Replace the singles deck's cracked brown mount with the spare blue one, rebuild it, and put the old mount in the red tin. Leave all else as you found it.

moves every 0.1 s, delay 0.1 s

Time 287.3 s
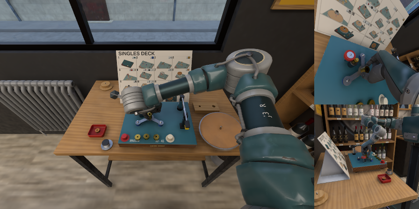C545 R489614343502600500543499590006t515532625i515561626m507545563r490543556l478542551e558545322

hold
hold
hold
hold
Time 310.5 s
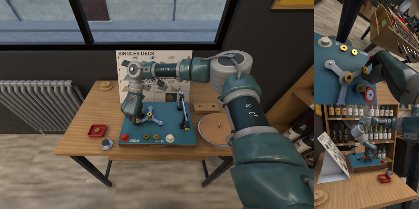C545 R475614335500600500468500405009t514530624i515564625m507545563r490543556l478542551e549547324

R500500499
hold
hold
R500500499500496500500t502510497i501490497
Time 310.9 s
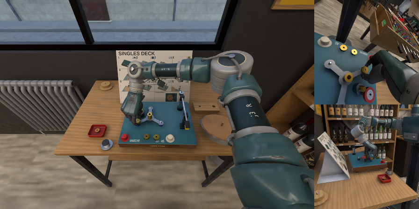C545 R475614335500600500468500405009t515530624i515564625m507545563r490543556l478542551e549547324

R500500499500488500500t501503499i501497499
R500500499500472500500t500499500i500501500
R499500498500457499500t500498500i500501500
R498500498500450499500t500498500i500501500
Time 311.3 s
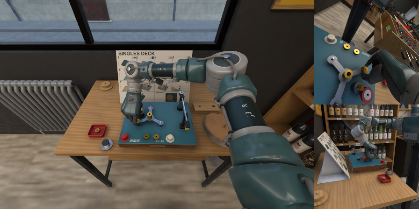C545 R475614335499600500496500400012t516529624i515567625m507545563r490543556l478542551e540548325

R498499498500448499500t499498500i500502500
R499498498500448500500t500497500i500503500
R499498498500448500500i500502500e475492497
R499499498500448499500t500497500m500499503r500498502l500499502
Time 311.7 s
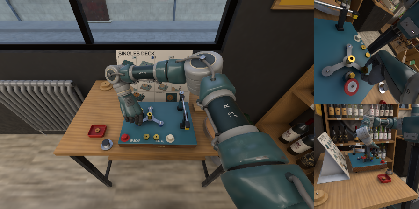C545 R475614335499600500566500425016t515526624i515569625m507545563r490543556l478542551e528546324

R499499498500448499500m500500506r500499504l500499503e483481495
R499499499500448499500m500500506r500497504l501498505e489475494
R500498499500448500500i500501500m500500503r500499505l500499503
R500499498500448500500m500500502r500500504l500500503
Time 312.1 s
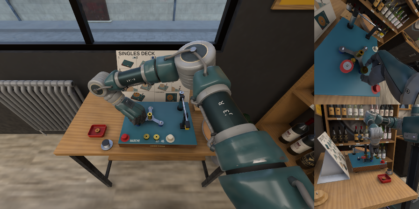C545 R475614335500600500600500492018t515524624i515570625m507544569r490541560l478540555e524538322

R500500499500449500500m500500502r500500504l500500502e511483497
R500500499500449500500r500500502
R500499499500449500500m500500502r500500502l500500501
R500499498500449500500m500500502r500500502l500500501e531493500
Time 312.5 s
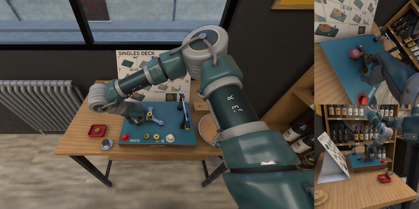C545 R476614335500600500577500563018t515524624i515571625m507544571r490541564l478540558e532530321

R499499498500449500500m500500502
R500500499500448500500m500500502l501499501
R500500499500448500500l501499501
R500500499500449500500
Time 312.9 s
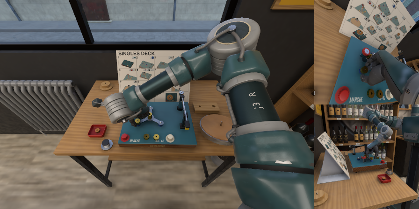C545 R476614335500600500512500599018t515524624i515571625m507544573r490540566l478540559e549528320

R499500499500452500500
R499499500500470501500
R499499500500489501500
hold
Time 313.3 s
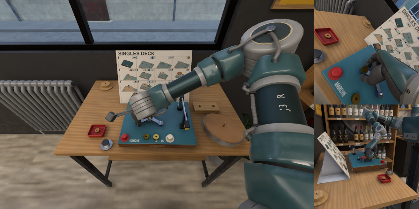C545 R475614335500600500457500591018t515524624i515571625m507544573r490540566l479539559e560529318

hold
hold
hold
R500500499
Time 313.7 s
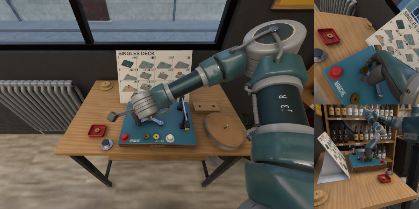C545 R475614335500600500457500590018t515524624i515571625m507544573r490540566l479539559e561529318

R500500499
hold
R500500499
hold
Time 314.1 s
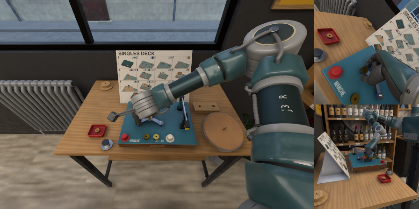C545 R475614335500600500457500590018t515524624i515571625m507544573r490540566l479539559e561529318

hold
hold
hold
Rt500501500i500499500
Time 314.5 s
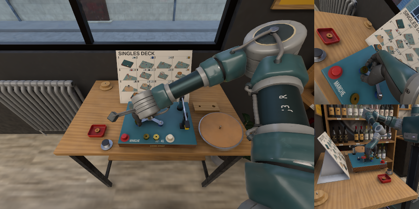C545 R476614335500600500457500591018t515524624i515571625m507544573r490540566l479539559e561529318

Rt500505500i500495500
hold
Rt500504500i500495500
Rt499500500i500499500
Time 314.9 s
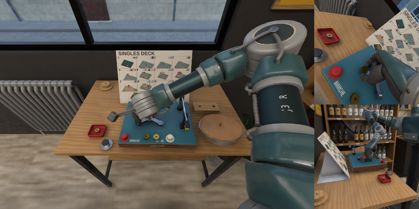C545 R476614335500600500458500591012t515528624i515567625m507544573r490540566l479539559e561529318

Rt500504499i501494499r500500499l500500499
Rt501510497i502489497m500500497r500500497l500500497
Rt501508498i501491498l501500497
R499499499500501500500m500500497r500500497
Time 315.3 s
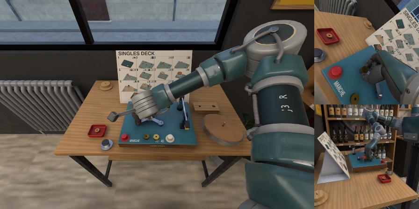C545 R476614335500600500458500591010t515529624i516565625m507544572r490540564l479539557e561529318

R499499498500515500500m500500497r500500497l501501498
R499499498500536500500i501491498m500500497l500500498e467497507
R499500499500549500500t500508498m500500497r500500497l500500498
R499499499501553499500t501509498i502490497m500500497r500500497l500500498
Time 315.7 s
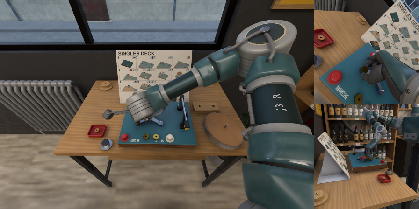C545 R475614335499600500490500600010t515529624i515565625m507544568r490540561l479540555e550529320

R499499498500554499500t502511498i502489497m500500497l500501498
R499499499500554499500t503513497i502488497m500500497r500501497l500501498e458509504
R499499499501553499500t503514496i501487496
R499499498501553499500m500501498l500501499
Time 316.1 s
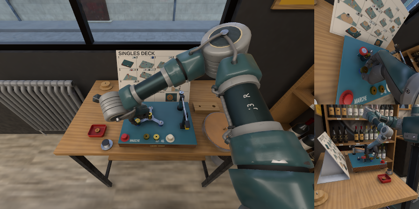C545 R476614335500600500564500577010t514529624i516564625m507544564r491541558l479541552e533533322

R499500499500554500500r499501499l500501499
R499500499500553500500
R499499499500553500500
R499499499500553500500r500502499e492515502
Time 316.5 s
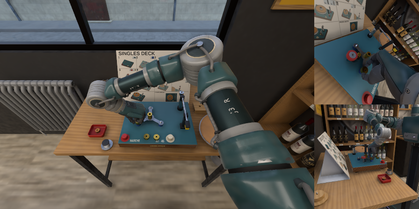C545 R476614335500600500600500510010t514530624i515564625m507545563r490542556l478542551e525540323

R499500499501553500500
R499500499501552500500
R499500499500552500500
R500500500500553500500
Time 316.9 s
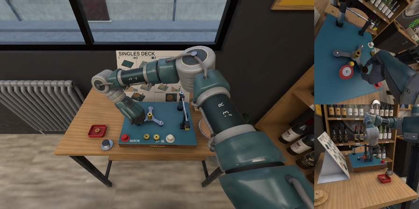C545 R475615335500600500577500437010t514530624i515564625m507545563r490543556l478542551e527546324

R500500500501553500500e524505503
R500500499501553500500
R500500499501553501500
R500500500501552501500
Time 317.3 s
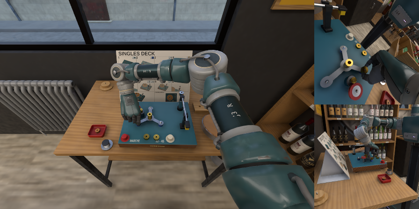C545 R475614335501600500510500400010t514530624i515564625m507545563r490543556l478542551e541547325

R500500499500537500500
R500500499500516500500
Rt504513497
R499500499501500501500
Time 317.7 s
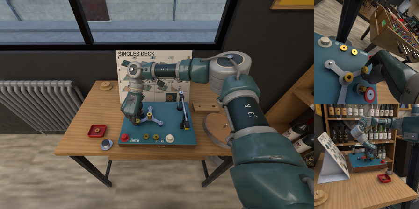C545 R475614335501600499467500406010t514530624i515564625m507545563r490543556l478542551e549547324

hold
hold
hold
hold
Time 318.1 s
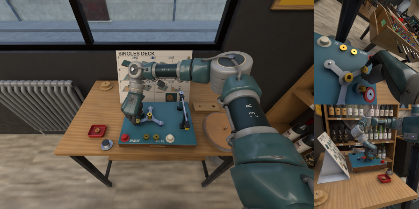C545 R475614335500600500467500406010t515530624i515564625m507545563r490543556l478542551e549547324

hold
R500500499500495500500t502512497i502488497
R500500499500488500500t501505499i501495499
R500500498500472499500t500499500i500500499
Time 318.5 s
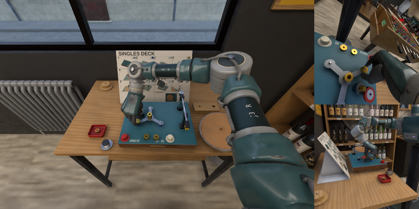C545 R475614335499600500472500404010t516530624i515565625m507545563r490543556l478542551e547548324

R499500498500457499500i500501500
R499500498500449499500t500498500i500501500e458497500
R499499498500448500500t500498500i500501500
R500498498500448500500t500496500i500503500
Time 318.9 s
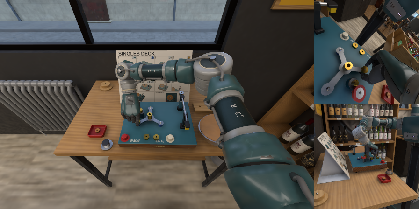C545 R475614335499600500534500406013t516528624i515567625m507545563r490543556l478542551e532547324

R500499498500448499500
R500499498500448499500m500499503r500499502l500499501
R499499499500448499500m500499506r500500504l501497503
R500499499501448499500r500499504l500498505
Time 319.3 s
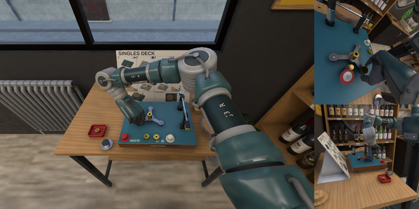C545 R476614335499600499589500455017t516524624i515570625m507544565r490543557l478541552e525543323

R500499498500448500500m499500506r500497504l500499503e500483497
R500499499500449500500m499500505r500497504l500500502
R500499499500449500500m500500505r500499504l501500502
R500500499500449500500t499499500m500500502r500501503
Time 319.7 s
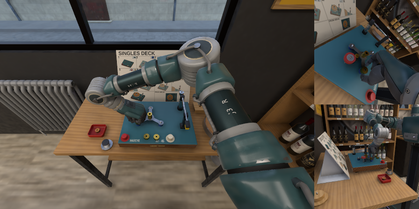C545 R476614335500600500595500530017t516524624i515570626m506543572r490540562l478539556e528536322

R500500498500448500500m500500502r500500502l500500502
R500499499500448499500r500500502l500500502
R500499499500449499500
R499499499500449500500l500500502e540491496
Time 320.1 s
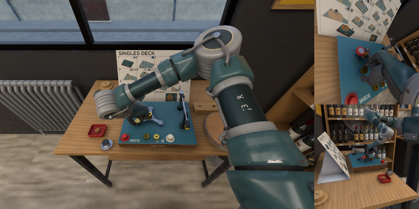C545 R476614335500600500548500588018t515524624i515570626m506543574r490540565l478539558e540531322

R499500499499449501500
R500500499499449500500
R500500499500452500500e545499490
R500500499500470501500
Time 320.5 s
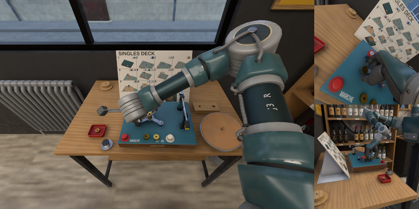C545 R476614335501600500475500597018t515523624i515570626m506543574r490540566l478539560e558529318

R499499499500489501500
hold
R499500500
hold
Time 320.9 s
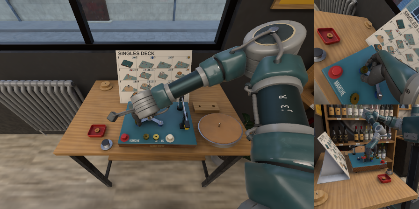C545 R475614335500600500457500590018t515523624i515570626m506543574r490540566l478539560e561529318

hold
hold
Rt500504500i500495500
Rt500505500i500494500
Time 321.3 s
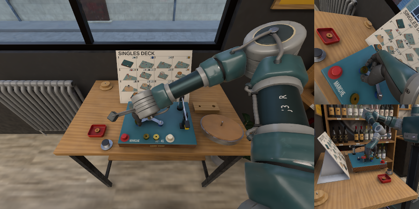C545 R476614335500600500458500591018t515524624i515570626m506543574r490540566l478539560e561529318

Rt500505500i500494500
Rt500502500i500498500
Rt501504499i501494498m500500499r500500499l501500499
Rt501507498i501491497m500500497r500500497l501500497
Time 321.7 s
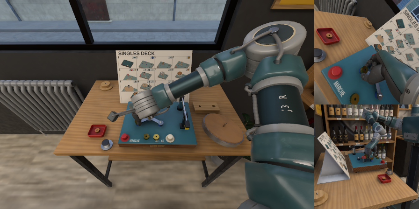C545 R476614335500600500458500591012t515528624i515566626m506543574r490540566l478539560e561529318

R499499499500506500500t501505498i501493498
R499499498500526500500m500500497r500500497l501500497
R499499498500544500500m500500497r500500497l501500497e460500509
R498499498501552499500t501506499i501493498m500500497
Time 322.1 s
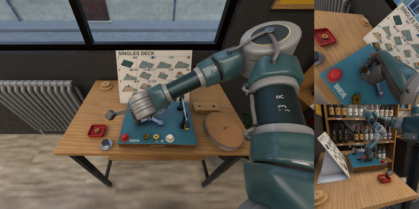C545 R475614335499600500481500598010t515528624i515565625m506543571r490540562l479539556e552530320

R499499498501553499500t501508499i501492498m500500497r500500497l500500498
R499499498501553500500t502510498i501491498m500500497l500500498
R499499499500554500500t502511497i501489497m500500497r500501497e461511503
R499499499500554499500t503512496i502488496m500500497l500501498
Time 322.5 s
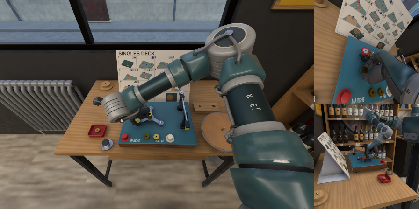C545 R476614335499600500555500583010t514529624i516564625m507544567r490540559l479539554e535533322

R499499499500553499500m500500497
R499500499500553499500t503514496i502487496m500501498r499501498
R499499499501554500500m500501498l500501499e483514501
R499499499501554500500m500501499e486505499
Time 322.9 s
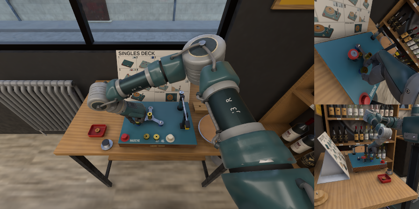C545 R476614335500600500598500520010t514529623i516563625m507544564r490541557l479540552e526539323

R499499499500554500500
R499499499500554500500t504514497r500502499l500501499e499510502
R499500500500553500500
R499500500501553500500
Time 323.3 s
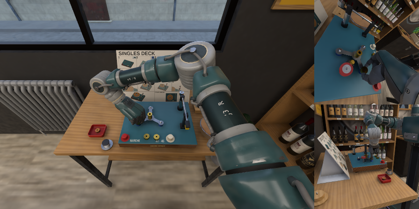C545 R475614335500600500583500444010t514529624i516564625m507545563r490543556l478541551e525543323

R500500500501553501500
R500500500501553501500
R500500500500553501500
R500500500500554501500
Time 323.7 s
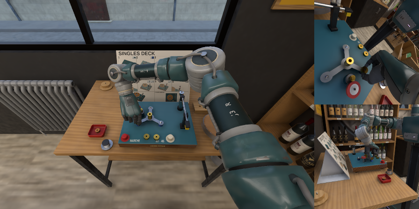C545 R475614335501600501520500402010t515530624i516564625m507545563r490543555l478542550e538545324

R500500500500547501500
R500500499500527501500
R500500499500509500500
hold
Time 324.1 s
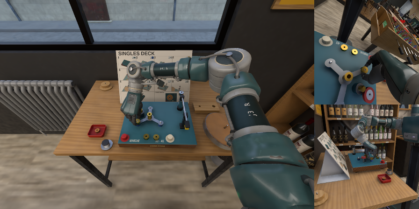C545 R475614335500600500468500405010t514530624i515564625m507545563r490543555l478542550e548545324

Rt504510497i501489497
Rt503505499i500494499
R500500499501498500500t501503499i500497499
R500500499501494500500t500501500i501499500
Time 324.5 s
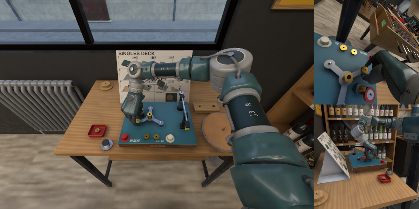C545 R475614335500600500468500405010t515529624i515565625m507545563r490543555l478542550e548545324

R500500499500482500500t500499500i501500500
R499500498500465500500t500499500i501501500
R499500498500453500500t500498500i500501500
R498499498500449500500t500497500i500502500
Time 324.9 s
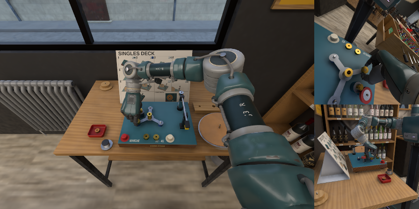C545 R475614335500600500504500400013t515528624i516567626m507545563r490543555l478542550e538546324

R499499499500448499500t500497500
R500499498500448499500t500497500m500500502r500499501l500499501
R500499498500448499500i500501500m500499506r500499502l501497503e477490496
R499499498500448499500r500498506l500499504
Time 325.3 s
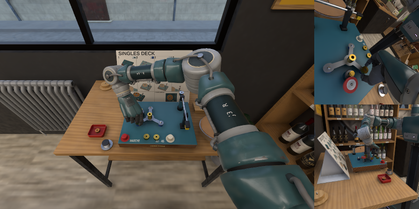C545 R475615335499600500572500430017t515524624i516569626m507545564r490543556l478541551e527544323

R499499499500448499500m500500506r500499504l501499503
R500499499500448499500m500500506r500499506l501500506
R500499499500448500500m500499504r500499505l501499504
R500499499500449500500m500500502l500500504
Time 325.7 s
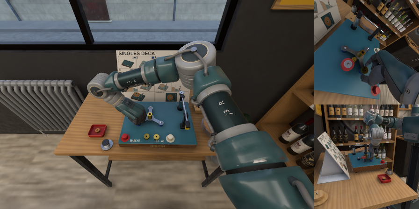C545 R476614335500600500600500500017t515524624i516569626m507544572r490541563l479539557e526539322

R500499499500449500500m499500501e513484498
R500499499500449500500r500500501
R500500498500448499500m500500501
R500500499500448499500
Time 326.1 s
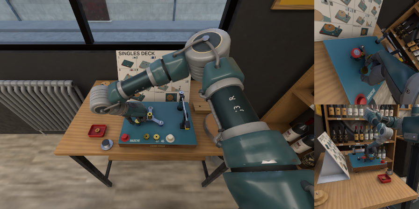C545 R476614335500600500572500569017t515524624i516569626m506543574r490540566l478539559e534532322

R499499499500449500500
R499499499499449500500e542491495
R500500499499449500500
R500500499500449501500
